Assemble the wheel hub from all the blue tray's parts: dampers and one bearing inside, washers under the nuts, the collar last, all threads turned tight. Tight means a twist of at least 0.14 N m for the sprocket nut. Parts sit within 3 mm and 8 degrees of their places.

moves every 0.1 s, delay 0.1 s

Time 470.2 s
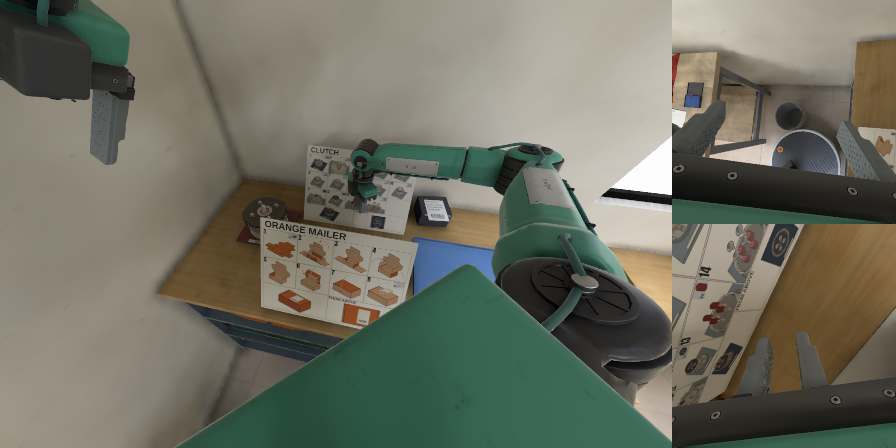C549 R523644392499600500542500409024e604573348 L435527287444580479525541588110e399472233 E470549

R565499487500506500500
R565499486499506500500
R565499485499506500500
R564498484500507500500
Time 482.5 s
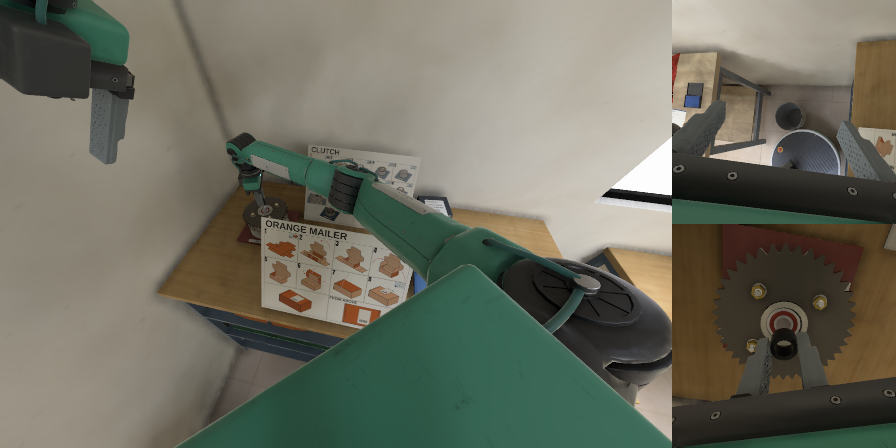C549 R430643401500600500515500401025e509586350 L436527287444580479525540588110e400472233 E470549

hold
hold
hold
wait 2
Re498489502
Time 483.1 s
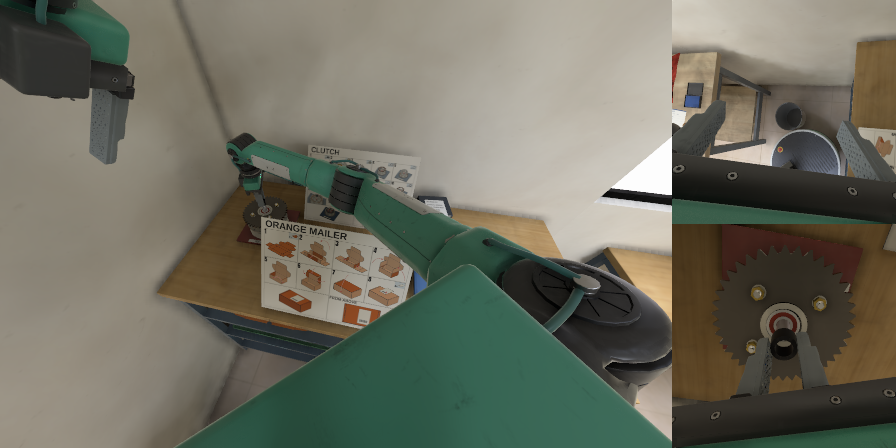C549 R430643400500600500515500401025e510586350 L436527287444580479525540588110e400472233 E470549

Re499483504
R502498500e499482504
Re496483503
Re496484502
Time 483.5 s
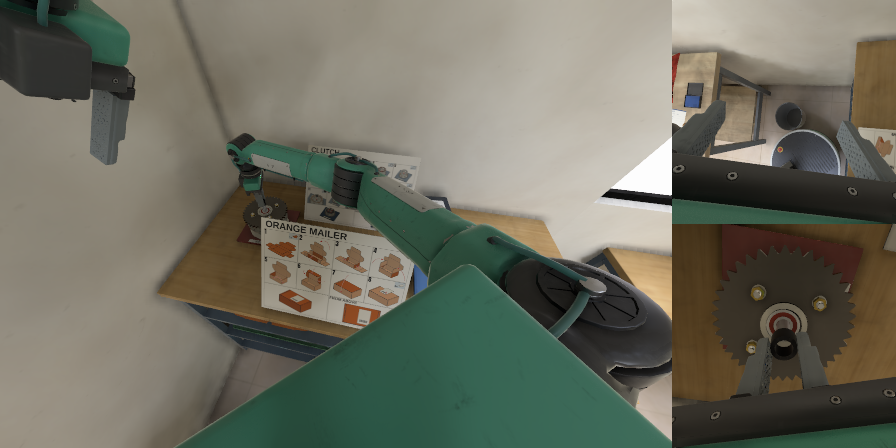C549 R430644400500600500515500401025e511581352 L436527287444580479525540588110e400472233 E470549

Re496485501
hold
hold
hold
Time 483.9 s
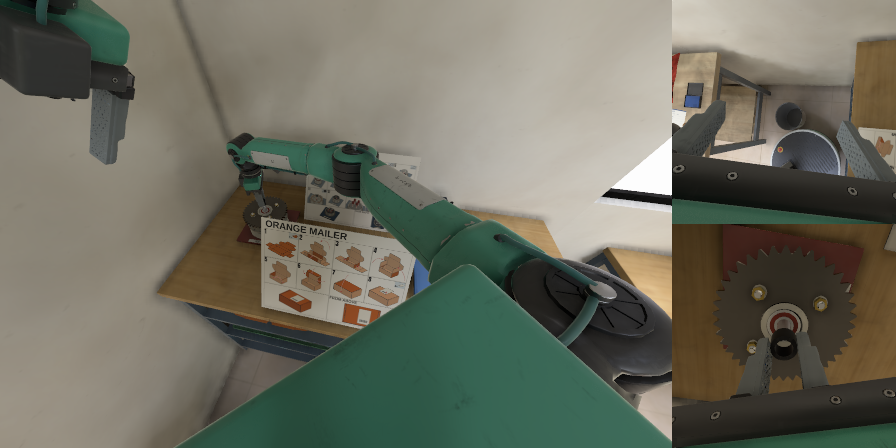C549 R430643401500600500515500401025e511575354 L436527287444580479525540588110e400472233 E470549

hold
R502504499
R502509499
R501514499
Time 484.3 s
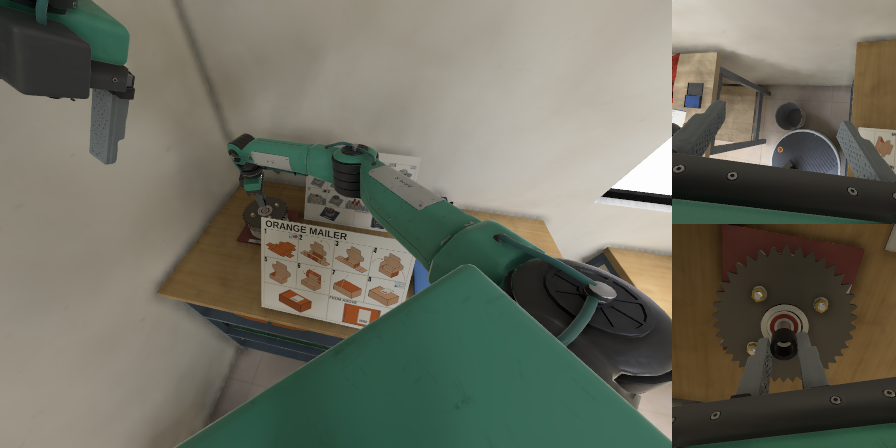C549 R430645401500600500515500401025e511575354 L436527287444580479525540588110e400472233 E470549

R500516499
R500514498
R501509498
hold
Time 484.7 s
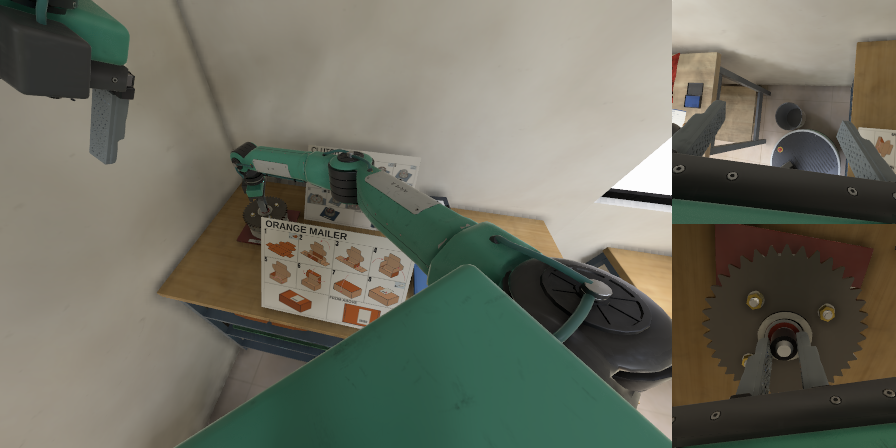C549 R430652401500600500515500401025e509579352 L436527287444580479525540588110e400472233 E470549

hold
hold
R501499499500500500525
hold
hold
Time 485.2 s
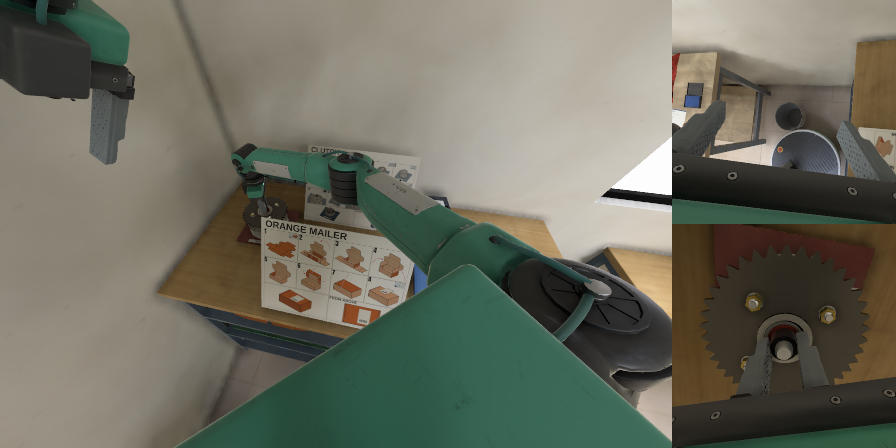C549 R430652401500600500515500401038e508579352 L436527287444580479525540588110e400472233 E470549

hold
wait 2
R501496498
R501491498
R501480499
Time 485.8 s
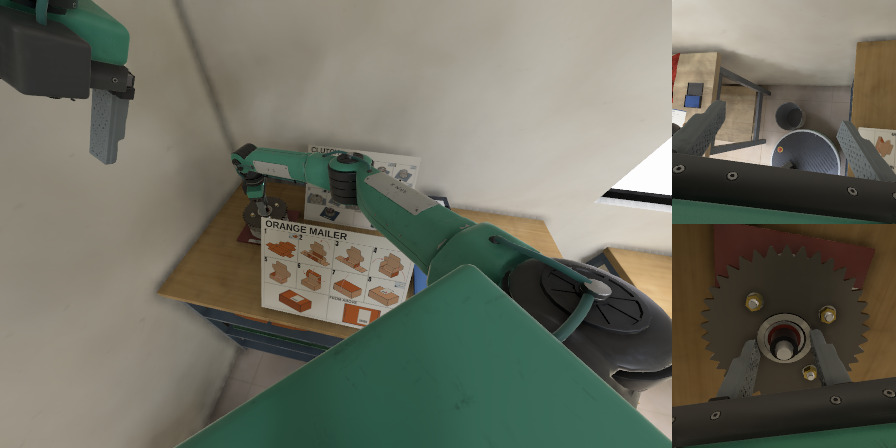C549 R430651401500600500515500401050e509578352 L436527287444580479525540588110e400472233 E470549

R502469499
R505459499e507476508
R509453499e514474509
R513452500
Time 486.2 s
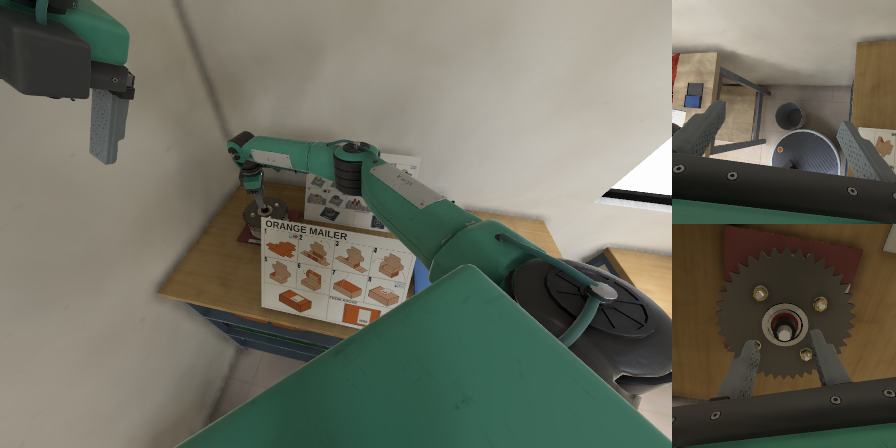C549 R431640401500600500515500401050e512572355 L436527287444580479525540588110e400472233 E470549

R515459501
R514468501
R510478500
R505487499
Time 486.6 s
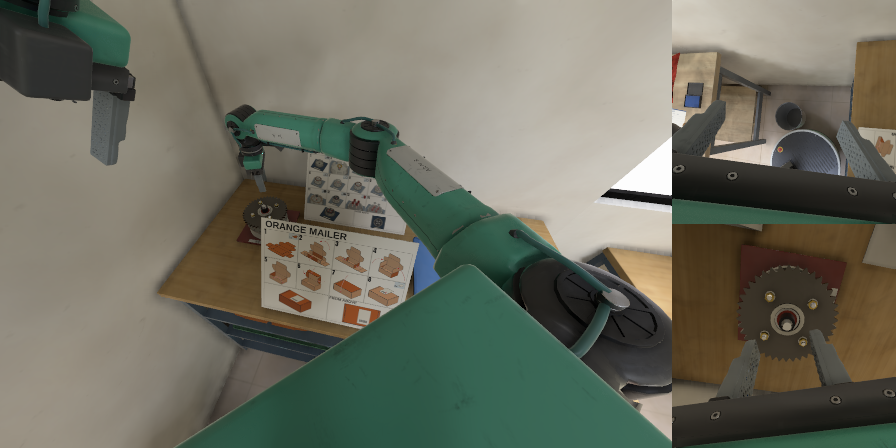C549 R437622402500600500515500401050e521563359 L436527287444580479525540588110e400472233 E470549

hold
hold
hold
hold
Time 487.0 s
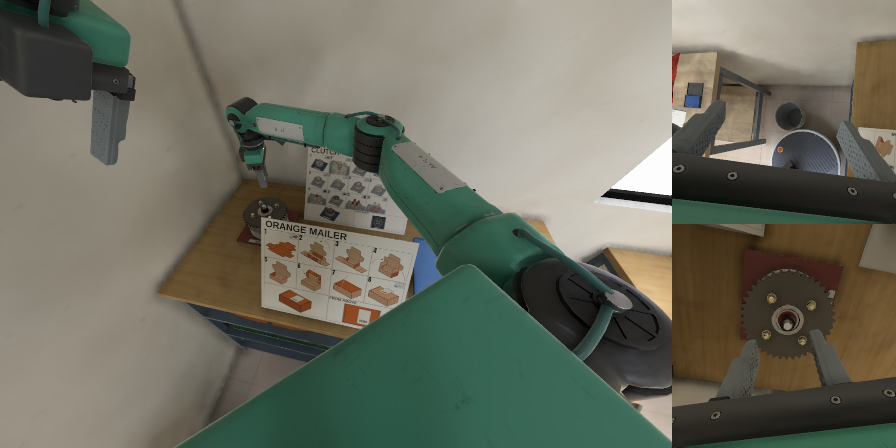C549 R438620402500600500515500401050e522562360 L436527287444580479525540588110e400472233 E470549

hold
hold
hold
hold
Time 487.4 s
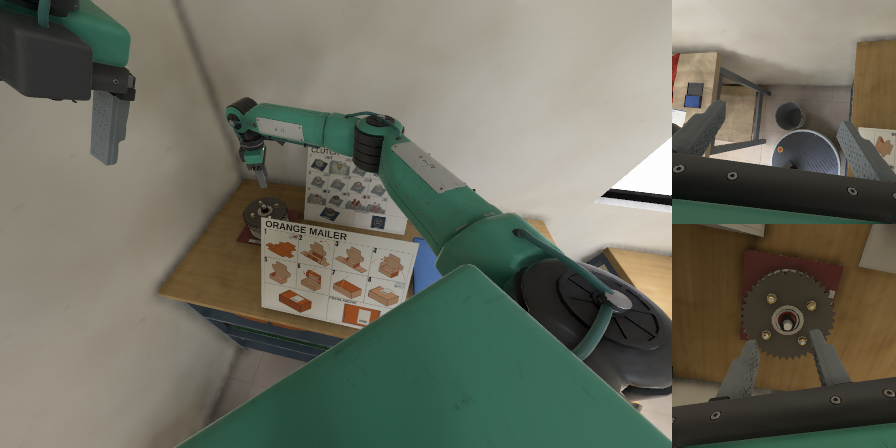C549 R438620402500600500515500401050e522562360 L436527287444580479525540588110e400472233 E470549

hold
hold
hold
hold
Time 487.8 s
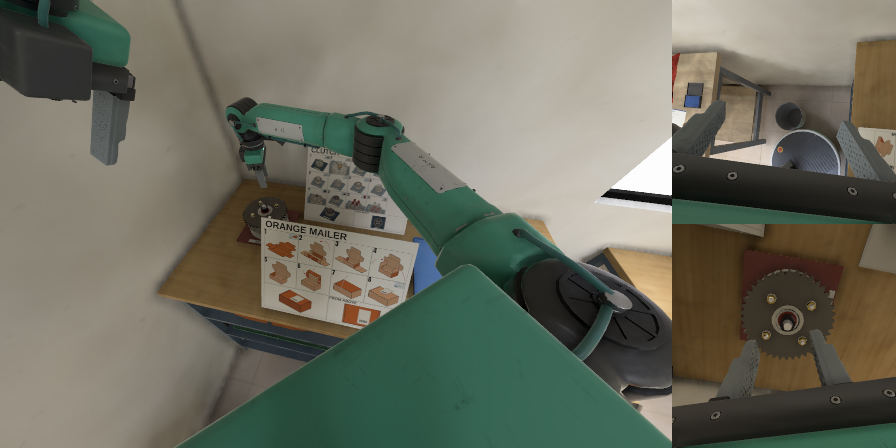C549 R438620402500600500515500401050e522562360 L436527287444580479525540588110e400472233 E470549

done
